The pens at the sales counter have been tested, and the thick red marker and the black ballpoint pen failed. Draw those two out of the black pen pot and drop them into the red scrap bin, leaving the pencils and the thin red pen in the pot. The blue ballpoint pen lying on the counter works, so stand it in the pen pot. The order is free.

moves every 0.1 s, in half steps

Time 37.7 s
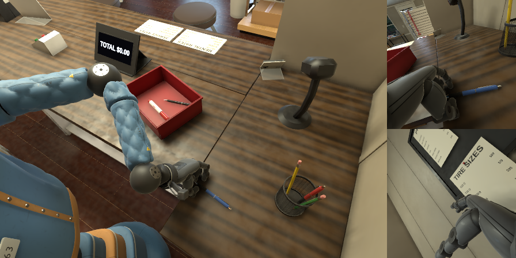C554 R490572215558497582575463446096t517487622i529606623m506607625r482607621e405647167 L490657314531593481456496410012t518473607i526433609m506456575r487460566e427592366

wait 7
L498498498
hold
hold
hold
Lt500495500i500504500
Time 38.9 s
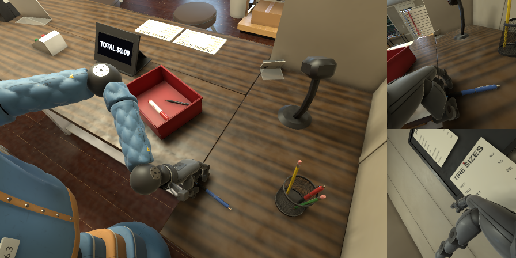C554 R490572215558497582575463446096t517487622i529606623m506607625r482607621e405647167 L491657313531593481456496410012t518473607i526434609m506456575r487460566e427592365

hold
Li500504500
Li500504500
Li500504500
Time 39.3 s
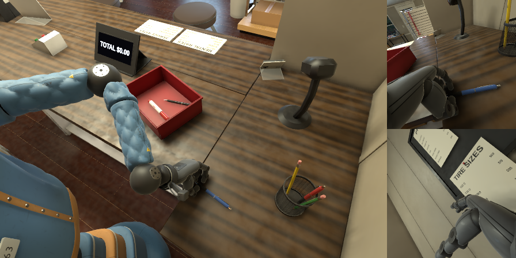C554 R490572215558497582575463446096t517487622i529606623m506607625r482607621e405647167 L491657313531593481456496410005t518468607i525439609m506456575r487460566e427592365

Lt500499500i500504500
Lt500498500i500505500
Lt500497500i500504500
Lt500497500i500505500
